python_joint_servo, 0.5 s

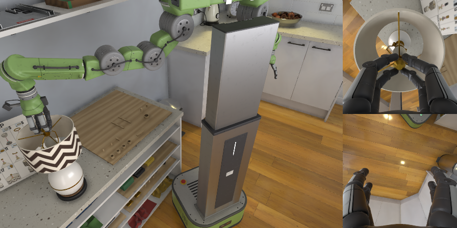R joints 66 3 11 99 62 -150 -50, 232 -542 944, 0 0 -100, 71 71 0, 126, tips 18 -74 147, 18 74 147, -18 74 147, -18 -74 147. L joints 96 53 33 20 130 134 -154, 16 802 1148, 0 0 -100, 99 -15 0, 5, tips 19 11 146, 18 -10 146, -18 -10 146, -18 10 146. Torso joints 845. Base. Camera -822 634 1734, 72 -32 -61, -42 -91 -3
right.servo_j([1.156, 0.051, 0.188, 1.736, 1.075, -2.612, -0.868])
right.gripper.move(0.126)
right.move_thumb(0.018, -0.074, 0.147)
right.move_index(0.018, 0.074, 0.147)
right.move_middle(-0.018, 0.074, 0.147)
right.move_ring(-0.018, -0.074, 0.147)
left.servo_j([1.677, 0.917, 0.583, 0.345, 2.274, 2.341, -2.694])
left.gripper.move(0.005)
left.move_thumb(0.019, 0.011, 0.146)
left.move_index(0.018, -0.010, 0.146)
left.move_middle(-0.018, -0.010, 0.146)
left.move_ring(-0.018, 0.010, 0.146)
torso.move(0.845)
base.move(0.000, 0.000, 0.000)

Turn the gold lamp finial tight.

left.servo_j([1.676, 0.921, 0.562, 0.369, 2.262, 2.357, -2.577])
left.gripper.move(0.017)
left.move_thumb(0.019, 0.016, 0.147)
left.move_index(0.018, -0.016, 0.147)
left.move_middle(-0.018, -0.017, 0.147)
left.move_ring(-0.018, 0.015, 0.147)
